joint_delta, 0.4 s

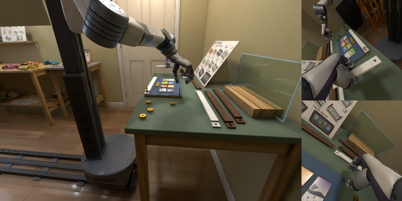R joints 35 50 -65 114 16 -74 76, 497 -225 889, 0 -1 -100, 98 -21 0, 31, tips 15 24 124, 23 70 125, 6 70 126, -10 40 66, -22 39 59. L joints 39 41 -47 79 91 -81 -83, 507 224 893, 0 0 -100, 24 97 0, 22, tips 15 -28 125, 24 -64 126, 6 -65 126, -10 -43 56, -21 -42 51. Torso joints 810. Base. Camera 299 -889 1078, 5 92 -40, 100 -6 -3

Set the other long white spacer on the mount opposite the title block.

R542553512377595644409501t500500500i500501500m500499500l501500500 L501500500501500499501485t501494499i499504498m500501499r500501503l500500501
